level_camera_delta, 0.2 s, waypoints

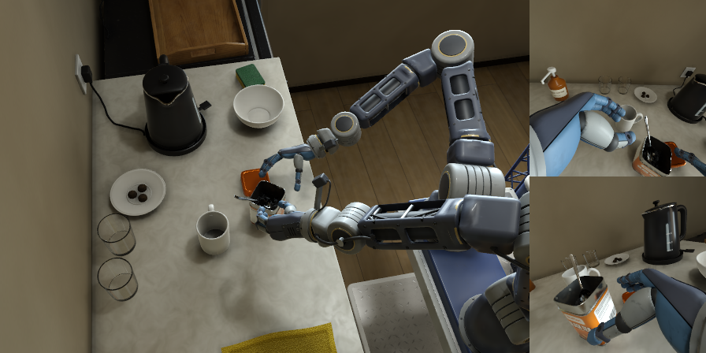R 44 1085 699, -39 46 -80, -90 0 44, 81, tips 12 -10 103, 18 88 105, 3 89 105, -10 90 102. L 23 925 523, -21 61 76, 90 -18 39, 28, tips 13 -19 104, 20 -60 105, 5 -60 105, -8 -34 56. Camera 1178, 0 84 55, 100 -1 0

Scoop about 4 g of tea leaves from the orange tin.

R496508492500500500500t500500500i500502500m500501500r500500500 L499502523518497493502t500501500i500499500m500499500r500500500
